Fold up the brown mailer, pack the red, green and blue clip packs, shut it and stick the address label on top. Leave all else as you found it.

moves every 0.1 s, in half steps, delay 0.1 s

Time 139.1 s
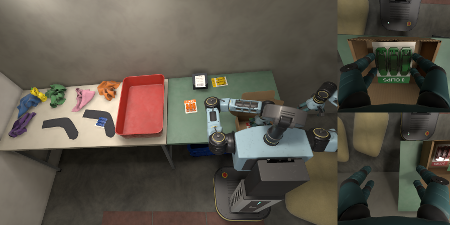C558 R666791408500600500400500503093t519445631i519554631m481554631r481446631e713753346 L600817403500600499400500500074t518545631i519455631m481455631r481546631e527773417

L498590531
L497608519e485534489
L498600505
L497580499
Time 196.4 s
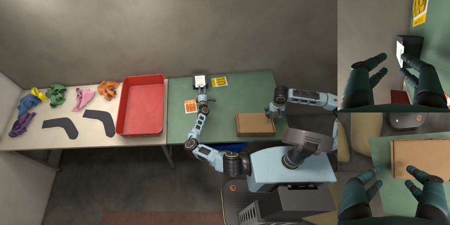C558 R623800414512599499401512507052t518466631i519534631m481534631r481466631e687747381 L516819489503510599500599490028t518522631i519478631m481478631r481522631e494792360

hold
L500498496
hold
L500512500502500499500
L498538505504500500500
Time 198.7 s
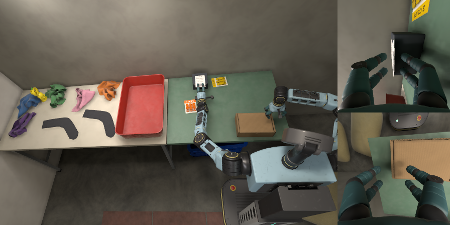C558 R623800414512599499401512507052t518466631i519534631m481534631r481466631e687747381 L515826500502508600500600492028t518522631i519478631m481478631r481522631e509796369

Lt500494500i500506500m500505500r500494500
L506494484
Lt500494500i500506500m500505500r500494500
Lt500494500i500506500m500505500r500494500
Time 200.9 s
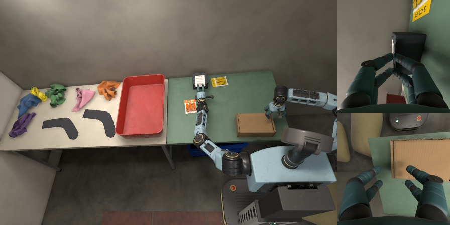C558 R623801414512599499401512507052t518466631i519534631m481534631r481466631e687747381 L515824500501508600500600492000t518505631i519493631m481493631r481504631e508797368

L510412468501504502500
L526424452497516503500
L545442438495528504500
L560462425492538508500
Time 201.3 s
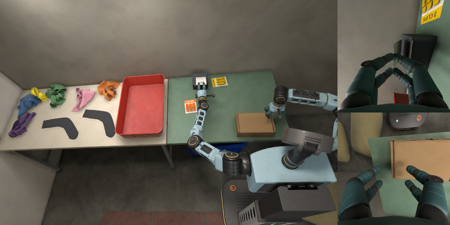C558 R623800414512599499401512507052t518466631i519534631m481534631r481466631e687747381 L518813494507510599498600490000t518505631i519493631m481493631r481504631e496791363

L571478416492544508500
L574486413493548509500
L577490414492550508500
L577490414492550508500
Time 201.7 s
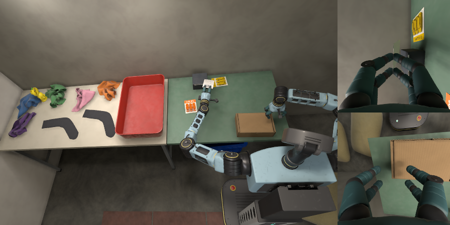C558 R623800414512599499401512507052t518466631i519534631m481534631r481466631e687747381 L532810479533516593490599487000t518505631i519493631m481493631r481504631e486784356

L577492414492552508500
L579494413491552510500
L577494414491552510500
L577492414491550510500
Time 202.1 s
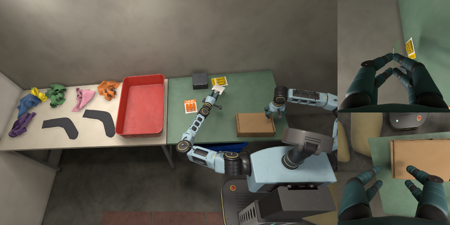C558 R623800414512599499401512507052t518466631i519534631m481534631r481466631e687747381 L543809467554521582482597486000t518505631i519493631m481493631r481504631e481780351

L577492416492550508500
L579492415492550508500
L579494415492550508500
L577494416491550510500
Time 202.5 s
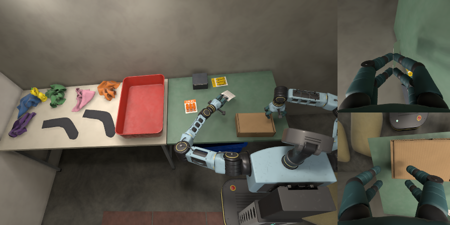C558 R623800414512599499401512507052t518466631i519534631m481534631r481466631e687747381 L556808454572528564474596488000t518505631i519493631m481493631r481504631e480777349

L577494416491552510500
L577492416491552510500
L580492417490552508500
L580494417490550508500e526504546
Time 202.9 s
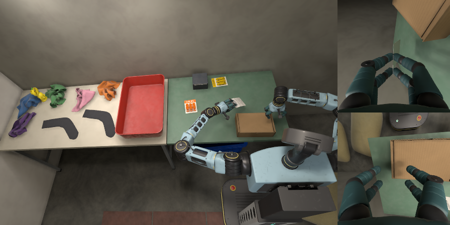C558 R623800414512599499401512507052t518466631i519534631m481534631r481466631e687747381 L568807440585534541466594492000t518505631i519493631m481493631r481504631e480776351

L580494417491550510500
L580492417493550509500
L580492417493550509500
L580494417491550510500
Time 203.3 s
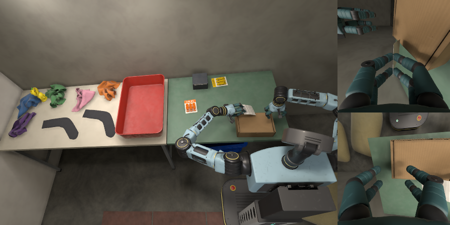C558 R623800414512599499401512507052t518466631i519534631m481534631r481466631e687747381 L581806427591540515460592497000t518505631i519493631m481493631r481504631e483776356

L575494421491548510500
L556496442494534507500
hold
hold
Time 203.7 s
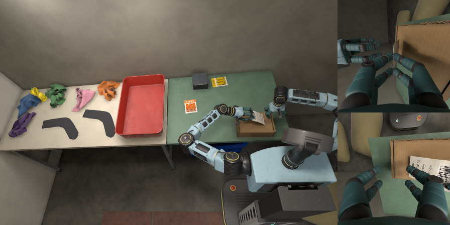C558 R623800414512599499401512507052t518466631i519534631m481534631r481466631e687747381 L591805416590544495457590503000t518505631i519493631m481493631r481504631e487777362

hold
hold
hold
hold
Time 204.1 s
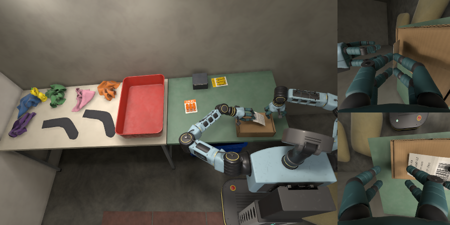C558 R623800414512599499401512507052t518466631i519534631m481534631r481466631e687747381 L591805416590544494457590503000t518505631i519493631m481493631r481504631e487777362

hold
L501504497
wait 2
Lt500491496i500519490m500515492r500486493
hold
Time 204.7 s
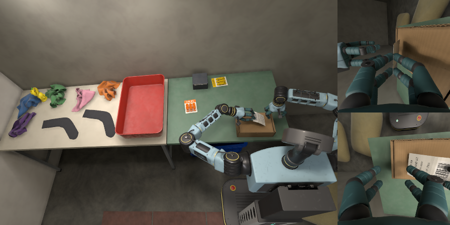C558 R623800414512599499401512507052t518466631i519534631m481534631r481466631e687747381 L591806416590544494457590503000t518505631i519494631m481493631r481504631e487777362

hold
R496524495500498500500 L497520493500500511500
R491548495 L494538492501498519500
R487570495501496502500 L490554491501498523500e512494519
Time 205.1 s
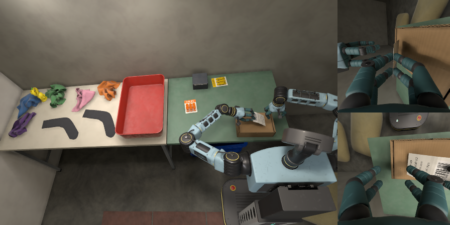C558 R622805414512599499401512506052t518466631i519534631m481534631r481466631e686748381 L591809416587548494452587503000t518505631i519494631m481493631r481504631e487777362

R484578494 L488556492502498525500
R481584495502498506500e480534510 L487552495503498527500
R481582495500500506500e480536510 L488546496502498530500e520490528
R486560497500500506500 L490532498501500523500
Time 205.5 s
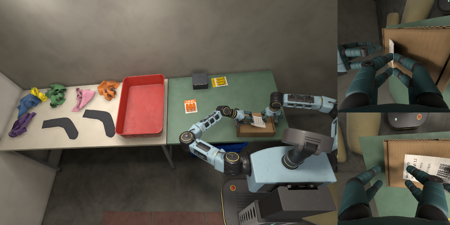C558 R619817414510599499401510506052t518466631i519534631m481534631r481466631e685753383 L589817415580560496440580503000t518505631i519494631m481493631r481504631e487775363

L495516498502500514500
hold
hold
hold
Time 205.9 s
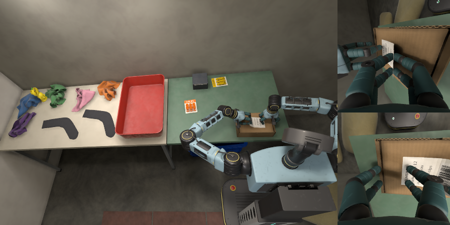C558 R618820414509600499401509505052t518466631i519534631m481534631r481466631e684755383 L588819415577564496436577504000t518505631i519494631m481493630r481504631e488774364

hold
hold
hold
R502500495
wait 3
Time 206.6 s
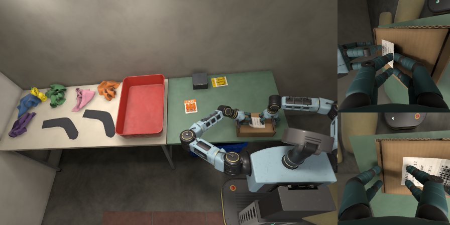C558 R619820414509600499401509505052t518466631i519534631m481534631r481466631e685755383 L588819415577564496436577504000t518505631i519494631m481493630r481504631e488774364

R501514497 L500500496499500503500t500493497i500514493m500512494r500489495
R501526497 L503500497500500506500t500498499i500505498m500504498r500496498
R501526497 L507500495501500519500t500501500i500499500m500499500r500501500
L511500495503500533500t500503500i500497500m500497500r500503500
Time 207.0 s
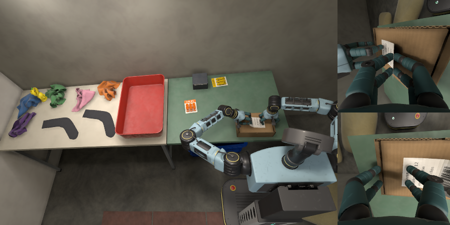C558 R618822414508600500400508505052t518466631i519534631m481533631r481466631e685756383 L588819415575566496434575504000t518506631i519493632m481492631r481505631e489773365

R503514497 L514500496501500545500t500505500i500495500m500495500r500505500
Rm500502501 L516500496501500549500t500518500i500484500m500483500r500519500
L514500496503500549500t500526499i500476500m500476501r500531499
Rm500503501 L514502496503500549500t500529497m500482500r500532497
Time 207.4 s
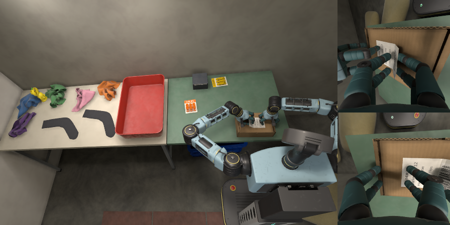C558 R618822414507600500400507505052t518466631i519534631m481533630r481466631e685756383 L590819415557582496418557504027t518523631i519479632m481478631r481521631e494768373

L512502497504500546500t500522497i500488499r500526497
L506500498502500542500t501515497r500518497
L501502497502500536500t500506500i500503499m500502500r500507500
Rm500493501 L495502498502498532500t500490501i500514497m500513498r500486501
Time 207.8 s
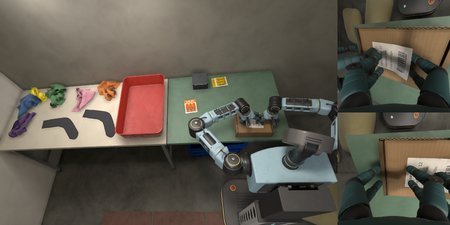C558 R618822414507600500400507505052t518466631i519534631m481541630r481466631e685757382 L592819415537593498407537506057t519542629i519468631m481469631r481540629e502764380

Rm500491502 L484502498502498525500t500478499i500527492m500526492r500470496e533482521
Rm500490502 L471502499501500519500t500470495i500536485m500536485r500458488e518484512
Rm500490501 L442504501t500501502i500487502m500487502r500504502e483492490
Rm500489501 L408506504r500520505e452500468
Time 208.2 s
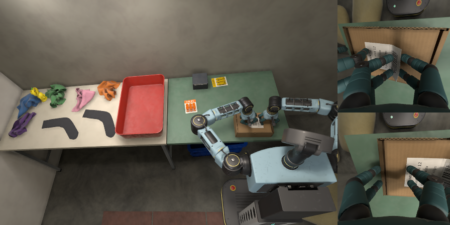C558 R618822414506600501400506505052t518466631i519534631m481540631r481466631e685757382 L587820415526597499403526505008t519519628i519494624m481493624r481511626e504761381

L379502505i500473508m500471507r500528506e432502451
Rm500488500 L362502506i500487502m500487502r500524502e425498440
Rm500489500 L361504504499500498500m500496500r500517500
L372506504i500498500
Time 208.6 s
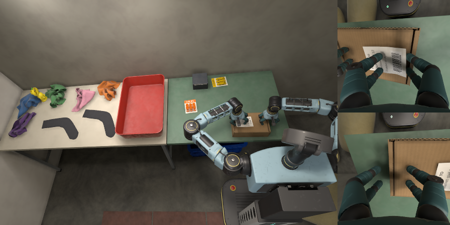C558 R618822414507600501400507505052t518466631i519534631m481534631r481466631e685757382 L568820416525597499403525506048t519532631i519468631m481467631r481538632e491760370

Rm500491500 L408504502
Lr500501500
L481502497r500497500
Lr500495500
